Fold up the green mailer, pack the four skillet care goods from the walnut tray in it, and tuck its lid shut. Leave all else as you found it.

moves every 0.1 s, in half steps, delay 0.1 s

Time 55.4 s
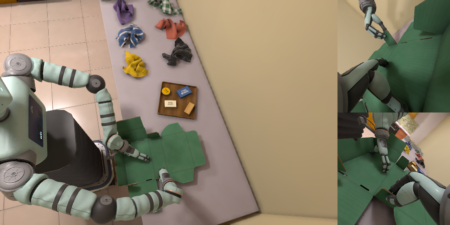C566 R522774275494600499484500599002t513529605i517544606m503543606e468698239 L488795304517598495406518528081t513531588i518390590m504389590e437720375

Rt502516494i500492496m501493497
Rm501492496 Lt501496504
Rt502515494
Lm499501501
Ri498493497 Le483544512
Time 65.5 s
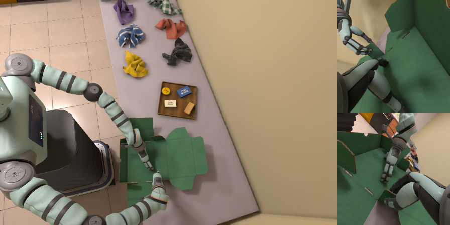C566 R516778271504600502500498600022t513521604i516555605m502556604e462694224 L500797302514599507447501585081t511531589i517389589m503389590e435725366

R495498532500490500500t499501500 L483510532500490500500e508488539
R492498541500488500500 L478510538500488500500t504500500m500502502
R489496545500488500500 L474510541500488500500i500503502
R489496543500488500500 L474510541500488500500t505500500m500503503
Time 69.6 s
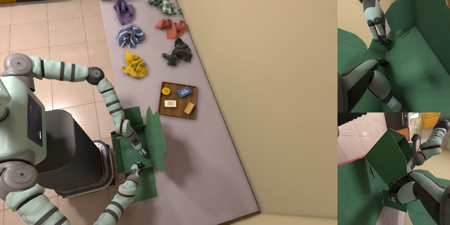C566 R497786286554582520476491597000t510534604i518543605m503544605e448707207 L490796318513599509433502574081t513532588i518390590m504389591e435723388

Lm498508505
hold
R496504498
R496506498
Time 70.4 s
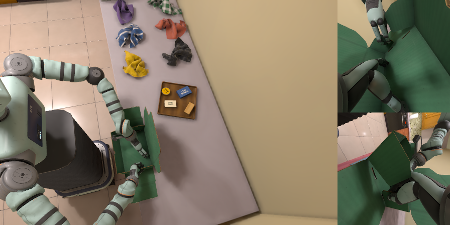C566 R496787286554582521477491597000t510534604i518543605m503544605e448708207 L490796318514599509433502574081t513532588i518390590m504389591e435723388

L494484503482502484500t503495505
L496472504485500488500i500499500m500498499
L492462503492502497500m501493496
L476450501497506508500t501499501i500499500e514450520
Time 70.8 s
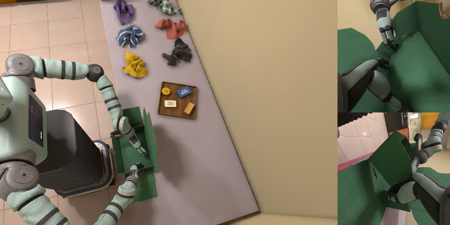C566 R496787286554582521476491597000t511534604i518543605m503545605e447708206 L490792318520598500434513574081t515528592i518390590m502395594e432725394

Rt511532481 L462440502500510516500t498503497m501496497e520428520
L452432499502512520500e518420518
L446436494502514516500t498503497e513426513
L442454482505516507500
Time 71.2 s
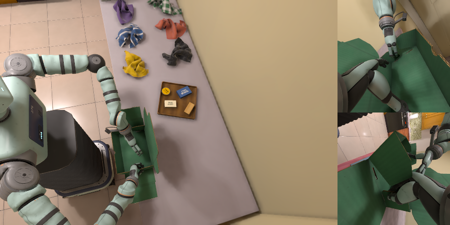C566 R496787286554582521476491597000t511534604i518543605m503544605e447708206 L481779317509600500439506579081t514530590i518390590m503390591e435712399

L437474467511520495500
L431490452514524481500
L424500442515526471500
L418502435515528467500
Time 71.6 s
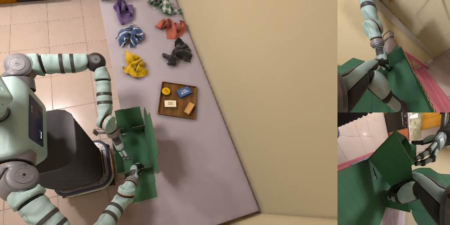C566 R496787286554582521476491597000t512534604i518543605m503544605e447708206 L467775309518598507453503588081t513531589i518390590m503390591e437707397

L422504438515528467500
L437508449515524473500
L457514465510518481500
R498502502 L484524482505512488500
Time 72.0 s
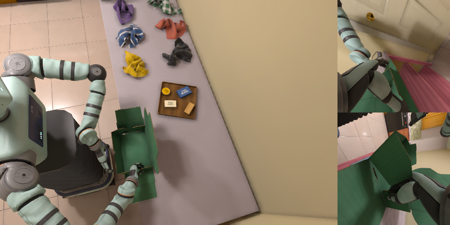C566 R496787285554582521476491597000t512534604i518543605m503544605e447708206 L453776297541590512471501596081t513531589i518390590m503390591e438713385

L506534497503506494500
L524540504e496516496
L525538509500500498500e496512498
L514520505e498508500
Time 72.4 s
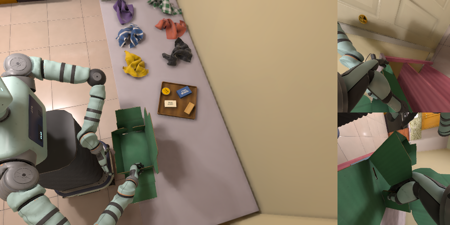C566 R496788286554582521476491597000t512534604i518543605m503544605e447708207 L456785296545588512475500597081t513531589i518390590m503390591e437718382

Le498502500
hold
Rt511533480i498482490 L498496502
hold
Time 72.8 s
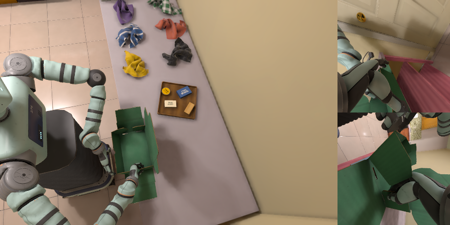C566 R496787286554582521476491597000t512534604i518543605m503544605e447708207 L457786296546588512475500597081t513531589i518390590m503390591e437719382

hold
L498496504
hold
hold
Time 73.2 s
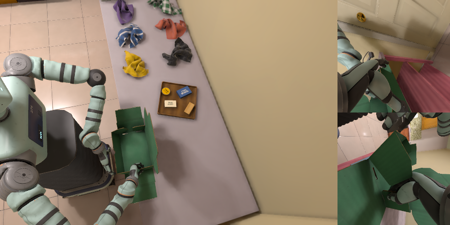C566 R496787286554582521476491597000t512534604i518543605m503544605e447708207 L457786297546588512475500597081t513531589i518390590m503390591e437719382

R498504500502498502500 L514494503
R496504500504496502500t511531482i498483491 L527490507500502500500
R496504500504498500500t510530483i498484492 L531490509
R496504500502500498500t510529484i498485492m502487493 L529490509500502500500
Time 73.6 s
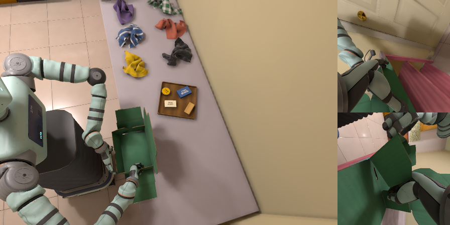C566 R496788285553582523475489596000t512534604i518543605m503544605e446710206 L461785297546588511476500597081t513531589i518390590m504390591e438717383

R498502500502500496500t510528484 L525492509
R498500502503500494500t510528485 L519496506
R496502502503500490500 L510498503500500500500
R496502502503500486500t509527485m502488493 L502498502
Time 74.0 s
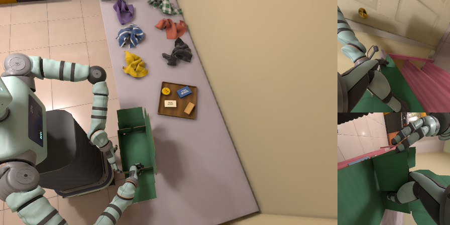C566 R496788286557579525474488596000t513534604i519544605m502544605e444713205 L466784299546588511477500597081t513531589i518390590m504389590e438714384

R494502499504500484500
R494502499504500484500t509527486 Lm498500501
R494502501504500484500t508526486m498487493
R494502501504500484500
